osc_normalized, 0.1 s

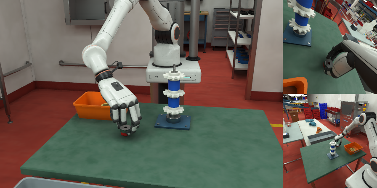R 678 -138 36, 0 0 -100, 61 80 0, 38, tips 22 36 177, 34 95 178, 9 96 178, -14 57 94, -30 56 84. Base. Camera 1603 39 517, -93 -11 -35, -11 99 -2

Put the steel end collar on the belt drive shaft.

[0.000, 0.000, 0.000, 0.000, 0.000, 0.000, 0.66, 0.000, 0.032, -0.005, 0.000, 0.012, -0.006, 0.000, -0.011, -0.005, 0.000, 0.000, 0.000, 0.000, 0.000, 0.000, 0.000, 0.000, 0.000]
